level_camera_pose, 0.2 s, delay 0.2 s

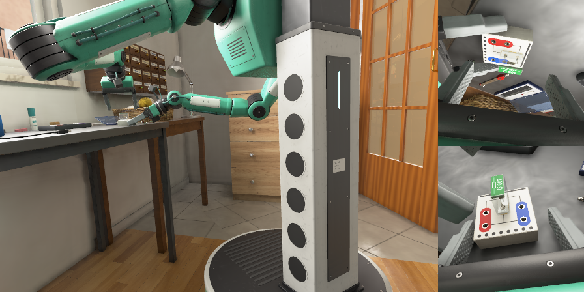R -377 32 1061, -89 41 -21, -23 0 97, 91. L -397 -35 1024, -12 85 52, -97 0 -23, 92. Camera 806, -1 15 99, 100 5 0
R406508515411541479477500597091 L401491506488585552403500477092

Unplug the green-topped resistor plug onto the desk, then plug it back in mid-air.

R412503515412542479477500597092 L400492506487585552403500477092
